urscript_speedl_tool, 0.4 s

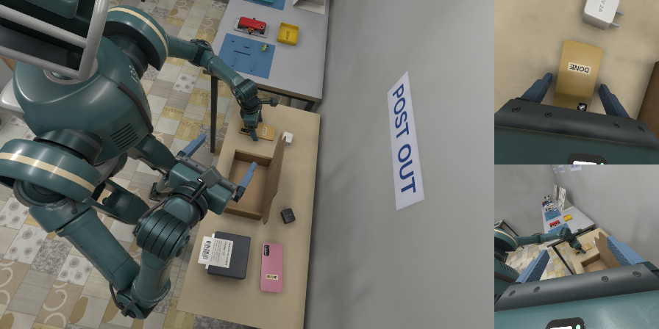R 19 462 248, 43 30 85, 88 5 -47, 110. L 156 846 581, 34 94 -8, -21 -1 -98, 88. Base. Camera 862, 12 89 44, 99 -13 0

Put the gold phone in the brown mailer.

speedl(in_tool([0.000, 0.000, 0.000, 0.00, 0.00, 0.00]), a=5) # right
rq_move(0) # right
speedl(in_tool([0.001, 0.000, 0.001, 0.00, 0.01, 0.01]), a=5) # left
rq_move(112) # left
set_base([0.000, 0.000, 0.000])
